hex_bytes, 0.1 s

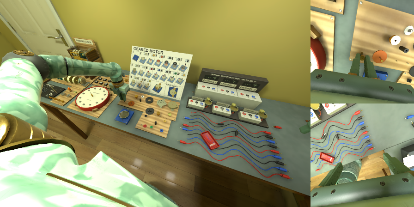R 526 297 127, 0 100 0, 87 0 -49, 110. L -215 495 488, 0 100 0, 94 0 -34, 13. Base. Camera 529, 0 74 67, 100 0 0

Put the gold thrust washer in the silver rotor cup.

80080080080080080000073B87F7A5800800800FFF800800800
